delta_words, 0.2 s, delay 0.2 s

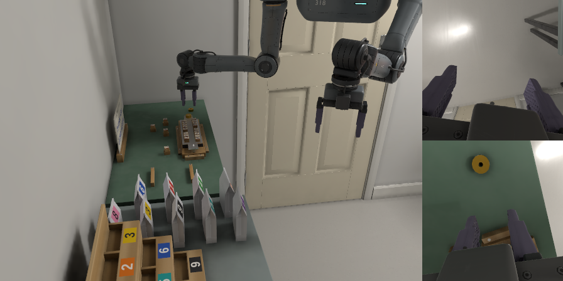R -119 700 1634, 0 100 0, 100 0 -9, 40. L 335 482 920, 0 100 0, -95 0 30, 94. Base. Camera 773, -1 48 87, 100 2 0

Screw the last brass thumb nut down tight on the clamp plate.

R right 1 down 12 away 40 ccw 50 L right 0 B500500500
